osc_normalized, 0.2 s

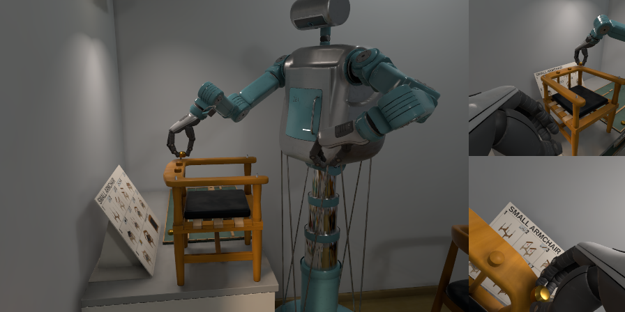R 582 -49 1111, 0 0 -100, 93 -38 0, 18, tips 14 29 124, 24 61 125, 7 62 125. L 404 493 1174, -29 -53 -80, -83 55 -6, 8, tips 15 -35 124, 24 -58 125, 6 -59 125. Base. Camera 996 1182 1387, -44 -87 -22, -89 45 -1

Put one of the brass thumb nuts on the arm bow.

[-0.002, -0.019, 0.000, 0.000, 0.000, 0.000, 0.94, 0.000, 0.000, 0.000, 0.000, 0.000, 0.000, -0.002, 0.009, 0.006, 0.000, 0.000, 0.000, 0.000, 0.000, 0.000, 0.83, 0.000, 0.000, 0.000, 0.000, 0.000, 0.000, 0.000, 0.000, 0.000, 0.000, 0.000, 0.000]
